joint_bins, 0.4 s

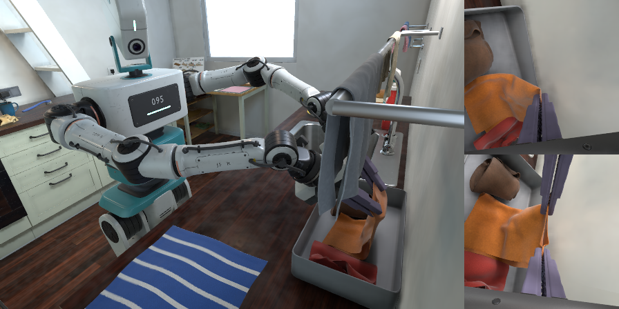R joints 84 6 -69 36 80 -45 -80, 797 -15 1063, 64 47 -61, 68 3 73, 3. L joints 104 13 -124 49 -66 28 -64, 795 85 1060, 69 -32 -65, 69 2 73, 3. Torso joints 396. Base. Camera 823 -566 1444, -52 73 -44, 83 55 -6

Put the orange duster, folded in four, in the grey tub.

123 108 140 86 139 143 89 0 111 121 131 108 126 116 119 1 128 128 128 128
